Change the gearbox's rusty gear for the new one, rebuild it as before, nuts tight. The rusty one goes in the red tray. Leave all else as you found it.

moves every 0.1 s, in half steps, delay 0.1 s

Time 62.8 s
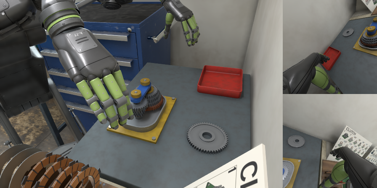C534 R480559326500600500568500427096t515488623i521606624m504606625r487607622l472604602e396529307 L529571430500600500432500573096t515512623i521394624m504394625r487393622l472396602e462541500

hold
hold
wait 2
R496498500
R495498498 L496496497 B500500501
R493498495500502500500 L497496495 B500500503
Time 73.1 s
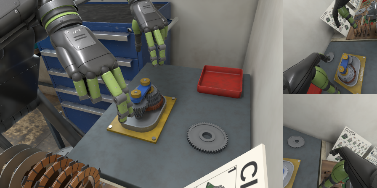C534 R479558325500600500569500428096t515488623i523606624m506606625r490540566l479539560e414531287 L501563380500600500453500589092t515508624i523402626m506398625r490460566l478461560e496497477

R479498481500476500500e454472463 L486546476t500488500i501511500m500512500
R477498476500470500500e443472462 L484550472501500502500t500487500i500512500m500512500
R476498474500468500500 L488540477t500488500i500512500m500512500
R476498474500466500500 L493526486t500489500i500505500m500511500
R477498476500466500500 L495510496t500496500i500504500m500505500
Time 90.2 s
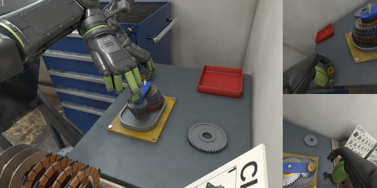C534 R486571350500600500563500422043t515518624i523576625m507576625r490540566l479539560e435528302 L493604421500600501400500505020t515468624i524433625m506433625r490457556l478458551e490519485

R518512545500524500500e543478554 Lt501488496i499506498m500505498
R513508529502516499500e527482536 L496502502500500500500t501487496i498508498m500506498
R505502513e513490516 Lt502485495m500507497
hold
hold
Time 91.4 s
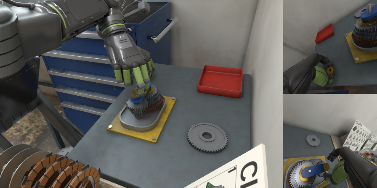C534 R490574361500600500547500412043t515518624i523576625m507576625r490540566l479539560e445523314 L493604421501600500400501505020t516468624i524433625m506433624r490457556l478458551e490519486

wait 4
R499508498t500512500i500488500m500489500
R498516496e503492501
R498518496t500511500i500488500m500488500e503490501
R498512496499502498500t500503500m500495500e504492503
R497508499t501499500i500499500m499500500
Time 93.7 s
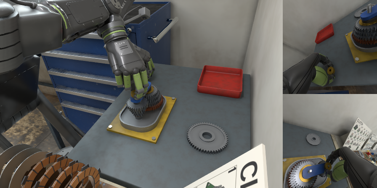C534 R490578361500600500547500412020t515528624i524562625m506564625r490542559l478541554e445522314 L493604421501600500400501505020t516468624i524433625m506433624r490457556l478458551e490519486

R499500498500430500500t502524492m500490496l501500499
R498500496500414500500
R498500496500412500500t502526491i498488496m500489496r499501499l500501499
R498500496500410500500
R498500496500410500500t502528490i498487495m500489495r500501498l500501499
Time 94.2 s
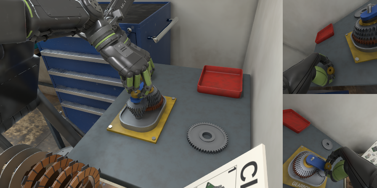C534 R490578361500600500592500460019t515528624i524562625m506563625r490543558l478541552e440512302 L493604421501600500400501505020t515468624i524433625m506433625r490457556l478458551e490519486

R498500496500410500500e453478448
R498500496500416500500
R498498496502448499500t502527491i498488496m499490496
R500498496502480499500t502528490
Lt502485496
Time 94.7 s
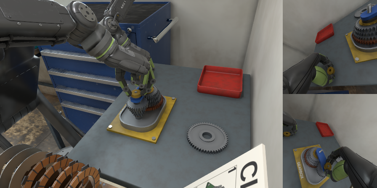C534 R490578361500600500597500524019t515528624i524562625m506563625r490543556l478542551e430505291 L493604421501600500400501505020t515468624i524433625m506433625r490457556l478458551e490519486

R500500496499500498500t501527490
Rt501526491
L497502499
Rt501525491
Rm500490496
Rt501524492i497488496
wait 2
L499498498
hold
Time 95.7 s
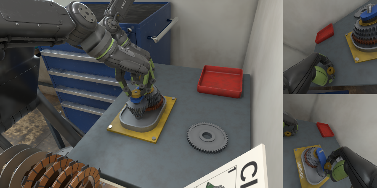C534 R490578361500600500597500524019t515528624i523562625m506563625r490543556l478542551e430505291 L493604421500600500400500505020t515468624i524433625m506433625r490457556l478458551e490519486

Lt503485495i498509497
L497498499
Rt500522492i498489496m500491496 Lt503486496i499508498m500506498
R497500495t500510498i499495499m500496499 L497500499t501494498i500504499m500503499
R493500495t500499500i500501500m500501500 L497500499500502500500t499501500i501500500m500499500
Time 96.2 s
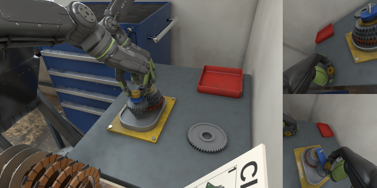C534 R490578361500600500597500524019t515528624i523562625m506563625r490543556l478542551e430505291 L493604421500600500400500505020t515468624i523433625m506433625r490457556l478458551e490519486

R483502493t500497500i500502500m500502500 Lt499503500i500498500m500497500
R474504493t500495500i500504500m500503500 Lt500505500i500496500m500496500
R468504503t500489500i499511499m500510499r500499502l500499501 L494486501t500514500i499489500m500489500r500501502l500501501
R463504519499500503500i499509499m500508499r500498506l500498505 L494466501t500516500i499488500m500491500r500502506l501502505
R460504527t500494500i499506498m500505498r500499504l500499503 L496440500t500510500i500495500m500497500r500501504l501503505
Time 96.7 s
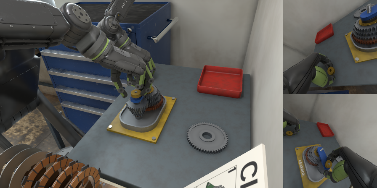C534 R487578360501600500597499524036t515523624i524574626m506575626r490543557l478542552e428506289 L493603421500600500400500506032t515474624i524427625m506427625r490457556l478458551e490519486

R461502524i500502499m501498499l501498503 L498420501t500502500i500501500r500503504l501502505e497458517
R462502506i500499500m500492499r500498503l501498503 L502414499r500502504l500500503e498452514
R469502487i500497501m500488499r500498504 L506416495i500502500l500500503e496456511
R479500468m499487499l500500502 L513438491502500499500e499466507
R492500453m498487498r500500502l500500501 L520466487r500499502
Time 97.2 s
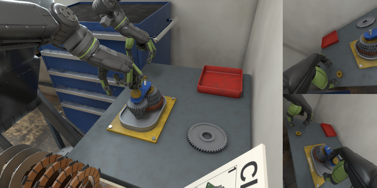C534 R479578364500600500597500525049t515517624i523578625m508585625r490540563l479538557e427507288 L494583421500600500400500505044t515483624i524423625m506424625r490461564l478460558e489509491

R506498445l500500501 L519486488l501500501
R515500450m498498500r500501501l500500501 L510496493500498500500
R523498466i500501500m499502501l500501501
R529498478i500504500m500504502
R529496499
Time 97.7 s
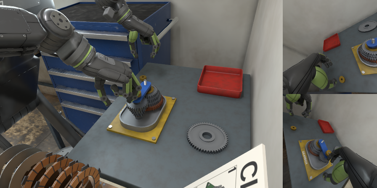C534 R480579353500600500597500524040t515517624i523573625m506572624r490540566l478539559e420505283 L497579419500600500400500505044t515483624i524424625m506424625r490460566l479461560e489506491

R525496519i501505500
R514496536m500501500
R501498547i501505501
R489498553 L496498502
R476498550i502496500
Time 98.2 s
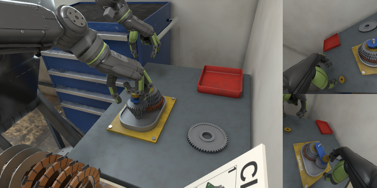C534 R487578356500600499597500523047t515517624i523582625m506576625r490541566l478539559e426505287 L498579419500600500400500505044t515483624i524424625m506424625r490460566l479461560e489506491

R469496536i501495500
R463498524i500497500m502493499
R462500506m501488498
R468500485m500486498e484492486
R479500468m499488498e476488479
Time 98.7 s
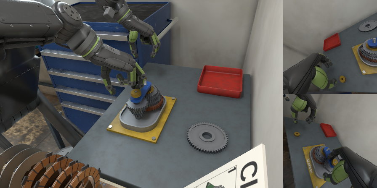C534 R481578365500600500597500525048t515517624i524577626m508583626r490541566l478539559e428507289 L497579420500600500400500504044t515483624i524424625m506424625r490460566l479461560e489506491

R491498455m498493498
R502500452m498498500
R512500453m499502501
R522498464m500505501
R529498478m500505501
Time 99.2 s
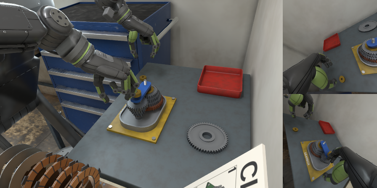C534 R479578355500600500597500525040t515517624i524573625m506571624r490541566l478539559e421505284 L497579419501600500400501505044t515483624i524424625m506424625r490460566l479461560e489506491

R530498498
R527498518i500505500
R515496535i500506500m500501500
R501496547i501507500
R488496551
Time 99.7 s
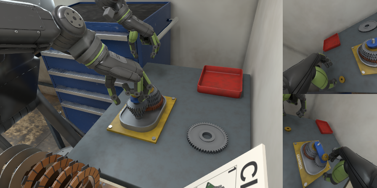C534 R486578354500600499597500523043t515517624i522576625m506576625r490541566l478539559e424504286 L497579419500600500400500505044t515483624i524424625m506424625r490460566l479461560e489506491

R476498550
R470498538i501495500
R462498526i500496500m502493499
R462500504m501489499
R468500485i500498500m500487498
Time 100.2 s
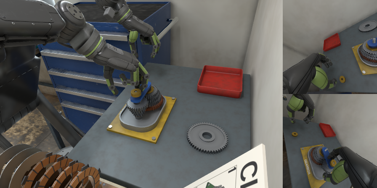C534 R482578364500600499597500524050t515517624i524578625m507585626r490541566l478539559e429506290 L498579420500600500400500504044t515483624i524424625m506424625r490460566l479461560e489506491

R479500468m499488498
R491498455
R502498452m498497500
R513500455m499501501
R521498467m499504501
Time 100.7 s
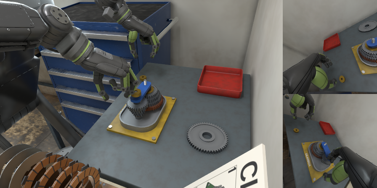C534 R478578357500600500597500525041t515517624i524575625m507570624r490541566l478539559e422505284 L497579419501600500400501505044t515483624i524424625m506424625r490460566l479461560e489506491

R528498477m500505501
R529498496i500506501m500505501e514490511
R524498517e528494519
R515498535i500506500e531500520
R503498546i501506500
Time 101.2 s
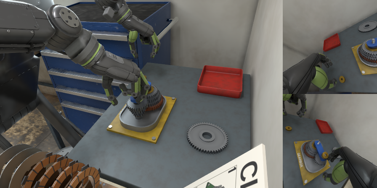C534 R485578352500600499597500524042t515517624i523574625m506576626r490541566l478539559e423503285 L497579419501600500400501505044t515483624i524424625m506424625r490460566l479461560e489506491

R494498541
R490498525i502498500
Ri501495500
Ri501495500
Ri500494500m501498499
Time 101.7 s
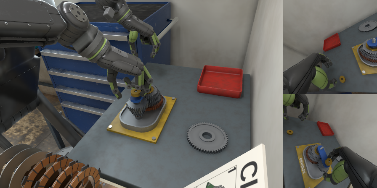C534 R486578359500600499597500524047t515517624i524581626m506578626r490541566l478539559e427504288 L497579420500600500400500504044t515483624i524424625m506424625r490460566l479461560e489506491

R493498504i500494500
Ri499493499m501498499
Ri499492499
Ri499492499
Ri499492499m501497499 L495498498
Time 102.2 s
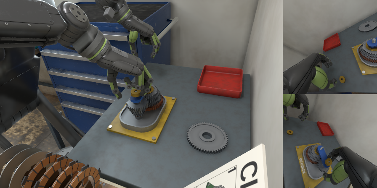C534 R487578359500600499597500524047t515517624i525580625m506577625r490541566l478539559e427504289 L498579419500600500400500504044t515483624i524424625m506424625r490460566l479461560e489506491

Ri499491499
Ri498490499
hold
Ri498489499m501497499
R488498506
R481500521i499489499m500496500
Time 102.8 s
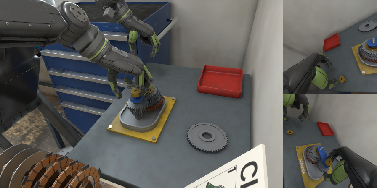C534 R487578359500600499597500524046t515517624i524579626m507577625r490541566l478539559e427504289 L497579419500600500400500504044t515483624i524424625m506424625r490460566l479461560e489506491

R471500531i499488498
R463500528 L497496499
R460500514i499500500m500488498
R465500493i500507501m500486497
R474500475i501508501m499487497
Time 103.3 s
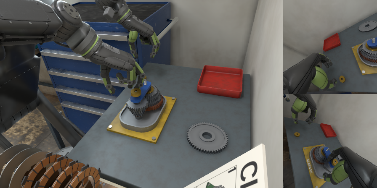C534 R480577365500600500597500525042t515517624i523569624m508579626r490541566l478539559e429506290 L497579420500600500400500504044t515483624i524424625m506424625r490460566l479461560e489506491

R485500463m499493498
R497500454m499497499
R508500453m499501501
R516498461m499504501
R525498469i499503501m500506502
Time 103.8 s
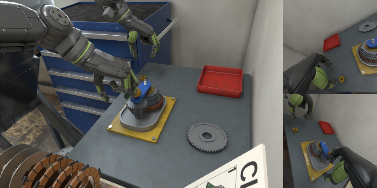C534 R479577355500600500597500525039t515517624i524572625m506569624r490541566l478539559e421504284 L497579419500600500400500505044t515483624i524424625m506424625r490460566l479461560e490506490

R529498487i499505501m500506501
R529498508i500505501m500504501
R522498525i501505500
R507498541
R494498550i502505500 L496498502
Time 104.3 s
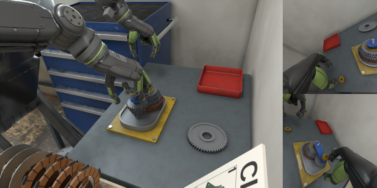C534 R486578354500600499597500523044t515517624i522576625m506576625r490541566l478539559e423503286 L497579419500600500400500505044t515483624i524424625m506424625r490460566l479461560e490506490

R480498553
R473498543i502496500e519504515
R466498531i500496500e512500510
R463500512i499496500m501491499
R466500490m500490498
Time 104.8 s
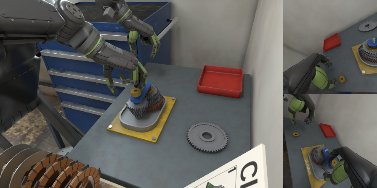C534 R482577365500600499597500525048t515517624i524578625m507582626r490541566l478539559e429505290 L497579420500600500400500504044t515483624i524424625m506424625r490460566l479461560e489506491

R472500481m499493498
R478500489m498496499
R487500505
R506500521m499501501
R526498525m500502501
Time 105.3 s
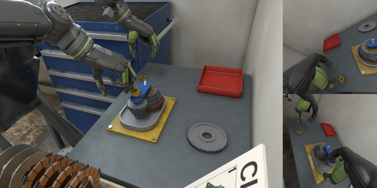C534 R477577364500600500597500524042t515517624i524576625m506573624r490541566l478539559e427505288 L497579419500600500400500505044t515483624i524424625m506424625r490460566l479461560e490506491

R542496512m500503501
R547496492
R543498469
R532498461
R516498474
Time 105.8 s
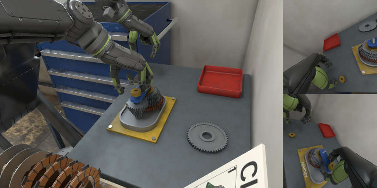C534 R488578362500600499597501524044t515517624i524576625m506576625r490541566l478539559e431505292 L497579419500600500400500504044t515483624i524424625m506424625r490460566l479461560e489506491

hold
R497496499
hold
hold
hold
R500502500t500508500i500492500m501492500
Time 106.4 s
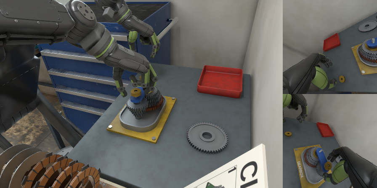C534 R490577360500600499597500524044t515517624i524576625m506576625r490541566l478539559e430504290 L497579419500600500400500505044t515483624i524424625m506424625r490460566l479461560e489506491

R500506500t500512500i500488500m501488500
Rt500512500i500488500m500488500
Rt500506500i500494500m500494500
Rt500500499i500499500m500499500
Rt501506498i500497499m500497498r500500499l501500499
